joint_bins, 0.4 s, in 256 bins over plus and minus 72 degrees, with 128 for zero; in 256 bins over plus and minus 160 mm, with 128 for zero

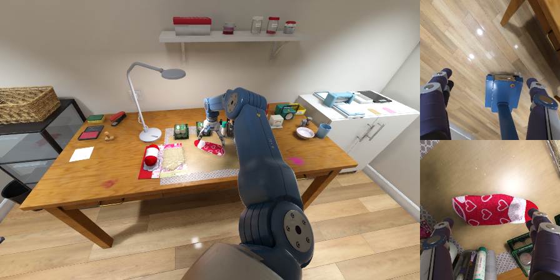R joints 120 51 53 -26 -59 -48, 518 -639 68, 0 0 -100, 97 26 0, 126, tips 0 -75 146, 12 74 147, -12 74 147. L joints 130 0 65 0 -64 90, 659 225 197, 0 0 -100, 0 -100 0, 126, tips 0 75 145, 12 -74 147, -12 -74 147. Torso joints 658. Camera 128 -69 678, 43 -61 -66, -81 -59 2

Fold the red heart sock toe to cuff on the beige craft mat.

125 126 126 131 129 128 215 128 142 131 128 116 131 128 116 131 128 128 128 128 128 128 255 128 128 128 128 128 128 128 128 128 128
